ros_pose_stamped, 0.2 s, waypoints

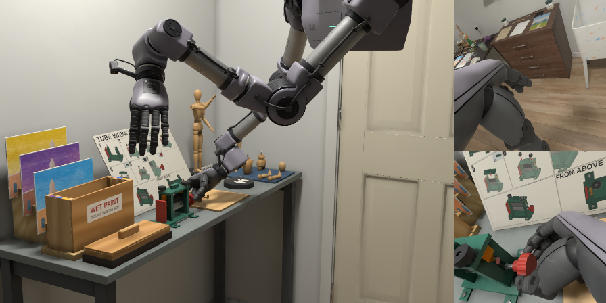R 334 -478 49, 53 66 -54, 67 -71 -21, 32, tips 15 22 124, 22 69 125, 5 70 126, -12 43 56, -28 40 50. L 597 197 373, 12 -2 -99, -13 -99 0, 96, tips 15 12 123, 26 -105 124, 5 -106 125, -16 -106 122, -40 -102 103. Base. Camera 760 1426 601, -28 -94 -20, -96 28 0
right_pose: {position: {x: 0.3336, y: -0.4776, z: 0.0488}, orientation: {x: -0.832, y: -0.275, z: -0.405, w: 0.261}}
right_gripper: {position: 0.0322}
right_thumb: {thumb_x: 0.0155, thumb_y: 0.0223, thumb_z: 0.1243}
right_index: {index_x: 0.0225, index_y: 0.0693, index_z: 0.1251}
right_middle: {middle_x: 0.0050, middle_y: 0.0698, middle_z: 0.1257}
right_ring: {ring_x: -0.0118, ring_y: 0.0427, ring_z: 0.0559}
right_little: {little_x: -0.0278, little_y: 0.0402, little_z: 0.0505}
left_pose: {position: {x: 0.5971, y: 0.1973, z: 0.3731}, orientation: {x: 0.996, y: -0.065, z: 0.059, w: 0.005}}
left_gripper: {position: 0.0960}
left_thumb: {thumb_x: 0.0150, thumb_y: 0.0120, thumb_z: 0.1231}
left_index: {index_x: 0.0259, index_y: -0.1054, index_z: 0.1244}
left_middle: {middle_x: 0.0050, middle_y: -0.1062, middle_z: 0.1253}
left_ring: {ring_x: -0.0161, ring_y: -0.1064, ring_z: 0.1217}
left_little: {little_x: -0.0397, little_y: -0.1020, little_z: 0.1032}
base: {forward: 0.0000, left: 0.0000, turn_left: 0.000}

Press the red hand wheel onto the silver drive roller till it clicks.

right_pose: {position: {x: 0.3411, y: -0.4684, z: 0.0507}, orientation: {x: -0.840, y: -0.273, z: -0.396, w: 0.251}}
right_gripper: {position: 0.0181}
right_thumb: {thumb_x: 0.0177, thumb_y: 0.0435, thumb_z: 0.1191}
right_index: {index_x: 0.0215, index_y: 0.0607, index_z: 0.1231}
right_middle: {middle_x: 0.0050, middle_y: 0.0580, middle_z: 0.1220}
right_ring: {ring_x: -0.0116, ring_y: 0.0427, ring_z: 0.0558}
right_little: {little_x: -0.0275, little_y: 0.0399, little_z: 0.0507}
left_pose: {position: {x: 0.5972, y: 0.1976, z: 0.3729}, orientation: {x: 0.996, y: -0.065, z: 0.059, w: 0.005}}
left_thumb: {thumb_x: 0.0150, thumb_y: 0.0119, thumb_z: 0.1231}
base: {forward: -0.0002, left: -0.0002, turn_left: -0.001}
